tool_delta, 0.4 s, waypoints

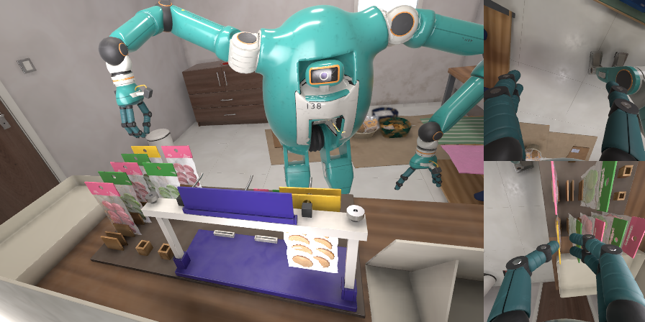R -366 264 706, -2 100 -7, -28 -8 -96, 15, tips 0 -17 145, 12 16 146, -12 16 146. L 590 710 786, 0 100 0, -100 0 2, 126, tips 0 75 145, 12 -74 147, -12 -74 147. Base. Camera 1298, -9 52 85, 98 18 0

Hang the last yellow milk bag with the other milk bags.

R443483522500499500501t500500500i500500500m500500500 L501500500
